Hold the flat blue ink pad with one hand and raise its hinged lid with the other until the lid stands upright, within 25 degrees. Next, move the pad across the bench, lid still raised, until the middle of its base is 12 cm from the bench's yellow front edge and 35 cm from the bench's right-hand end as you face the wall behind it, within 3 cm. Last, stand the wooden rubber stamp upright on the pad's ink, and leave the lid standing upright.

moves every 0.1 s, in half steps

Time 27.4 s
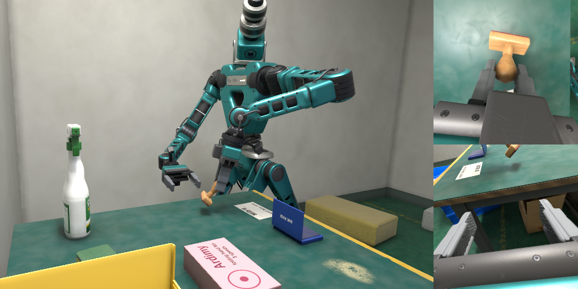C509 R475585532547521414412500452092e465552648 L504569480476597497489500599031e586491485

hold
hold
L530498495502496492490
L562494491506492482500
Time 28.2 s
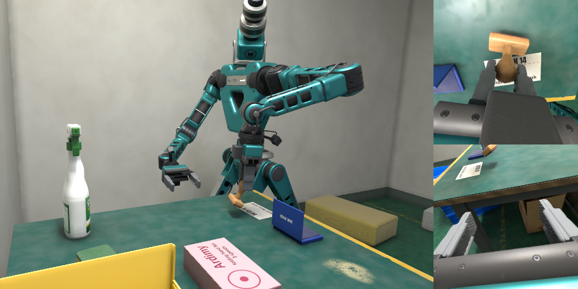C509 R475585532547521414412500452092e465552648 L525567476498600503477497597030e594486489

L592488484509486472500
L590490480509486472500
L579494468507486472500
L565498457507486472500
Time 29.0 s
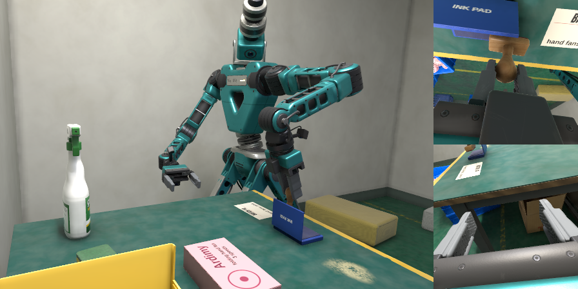C509 R475585532547521414412500452092e465552648 L554566458534592519456498590030e591488487

L517508442504492482500
L511506456502494488500
L505504476500498494500
hold
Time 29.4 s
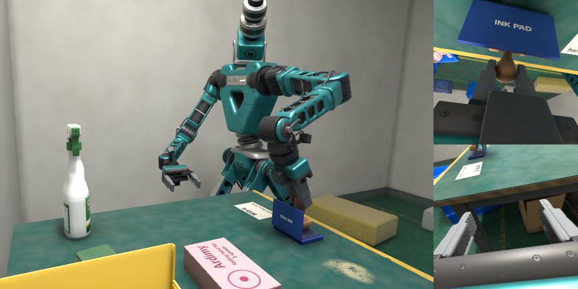C509 R475585532547521414412500452092e465552648 L557567448542588523452500587030e583494484

hold
hold
L500504500
L500510500498500502500
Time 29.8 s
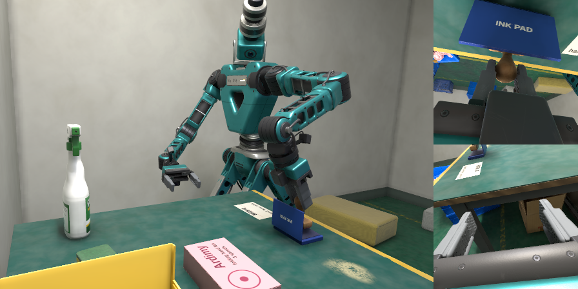C509 R475585532547521414412500452092e465552648 L557568448542588523452500588030e583494484

L498514498498500504500
L500514498498500504500
L500512500498500504500
L500508500498500504500
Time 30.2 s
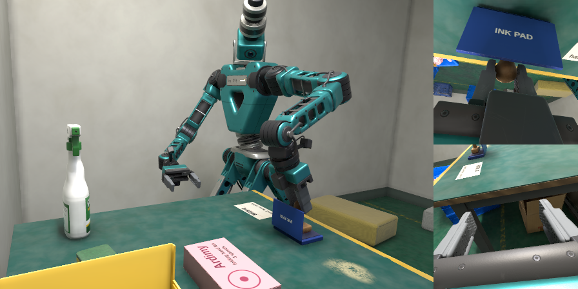C509 R475585532547521414412500452092e465552648 L557571448539589521452500588030e584494485

L500504500
hold
hold
L500500500
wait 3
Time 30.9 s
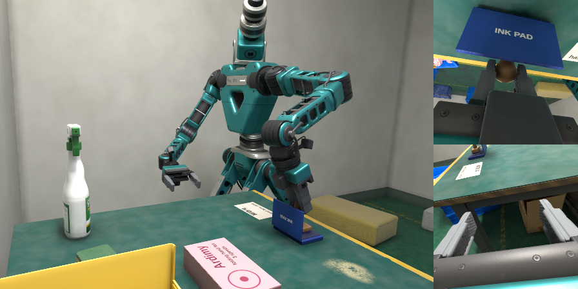C509 R475585532547521414412500452092e465552648 L557571448538590521452500588030e584493485

L500502500500500500520
hold
hold
hold
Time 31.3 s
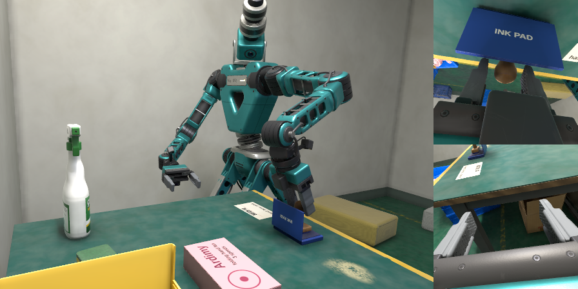C509 R475585532547521414412500452092e465552648 L557571448538590521452500588050e584494485

hold
hold
L498488498500500500508
L496460498
L494430496
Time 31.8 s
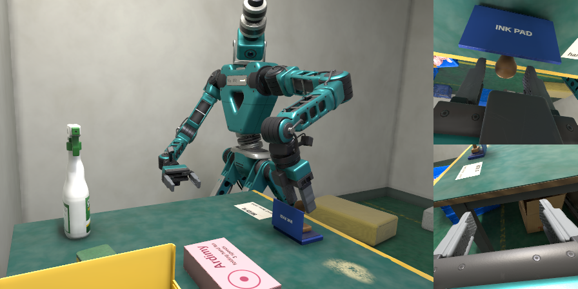C509 R475585532547521414412500452092e465552648 L557567448538590521452500588058e585492485

L492412496
L492410496
L494424496
L496446498
